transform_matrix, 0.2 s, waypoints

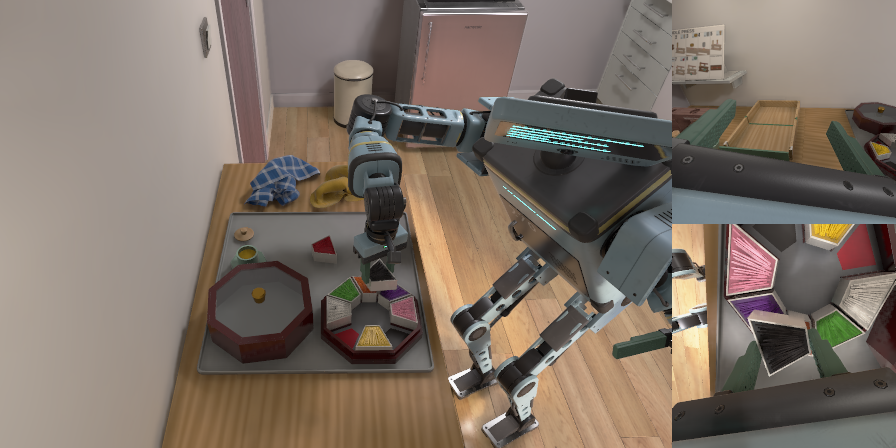R 509 -83 103, 0 0 -100, 100 2 0, 56. L 430 453 387, 97 -25 -7, -26 -92 -30, 110. Base. Camera 954 577 970, -34 -66 -67, -89 45 0
right matrix: -0.019 1.000 -0.003 0.509 1.000 0.019 0.004 -0.083 0.004 -0.003 -1.000 0.103; gripper: 0.056
left matrix: -0.009 -0.257 0.966 0.430 -0.306 -0.920 -0.247 0.453 0.952 -0.297 -0.070 0.387; gripper: 0.110
base: 0.000 0.000 0.000

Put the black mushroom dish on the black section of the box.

right matrix: 0.146 0.989 -0.003 0.511 0.989 -0.146 0.005 -0.067 0.004 -0.003 -1.000 0.104; gripper: 0.051
left matrix: -0.010 -0.257 0.966 0.430 -0.306 -0.919 -0.247 0.453 0.952 -0.298 -0.070 0.388
